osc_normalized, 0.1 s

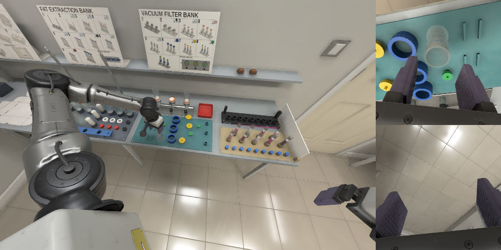R 464 -138 1199, 0 0 -100, 0 -100 0, 94. L 283 498 917, 0 0 -100, -45 89 0, 53. Head 55 54. Camera 201 60 1516, 33 48 -81, 82 -57 0

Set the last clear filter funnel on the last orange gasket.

[0.000, 0.000, 0.000, 0.000, 0.000, 0.000, -1.00, -0.002, -0.002, -0.026, 0.000, 0.000, 0.000, -0.12, 0.000, 0.000]
